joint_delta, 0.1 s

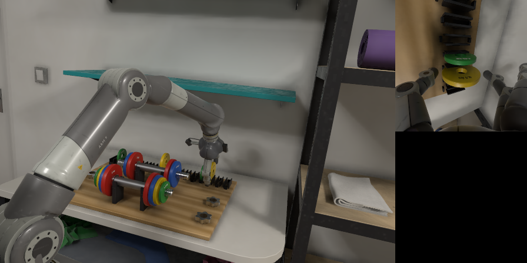R joints 7 38 -10 74 5 54 -43, 807 -146 72, 42 3 -91, 90 7 42, 105, tips 0 -65 176, 30 124 157, 0 63 178, -30 125 157. Torso joints 602. Base. Camera -299 -486 522, 91 34 -24, 37 -92 9

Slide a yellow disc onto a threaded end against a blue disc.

R494519493471482531504474t500516500i500501500m500488499r500499500 B500500500
